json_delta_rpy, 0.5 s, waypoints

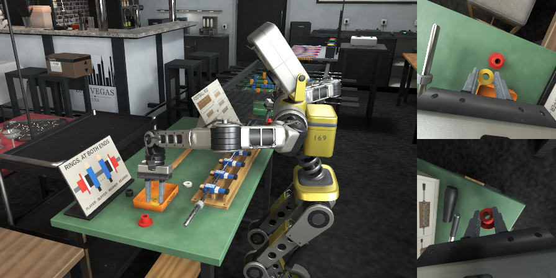R 128 -607 52, 28 -10 -96, -89 -41 -21, 26. L 498 373 79, -2 29 -96, 100 -4 -3, 33. Base. Camera 125 1403 740, 16 -91 -38, -98 -17 0

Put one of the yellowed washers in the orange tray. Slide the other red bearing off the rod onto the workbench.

{"right": {"position": {"x": -6.6, "y": 7.8, "z": 0.7}, "rotation": {"roll": -7.6, "pitch": -2.5, "yaw": 4.2}, "grip": 0.00}, "left": {"position": {"x": 11.8, "y": -18.1, "z": 0.0}, "rotation": {"roll": 9.4, "pitch": -0.9, "yaw": 1.1}, "grip": 0.21}, "base": {"forward": -0.1, "left": 0.0, "turn_left": 0.0}}
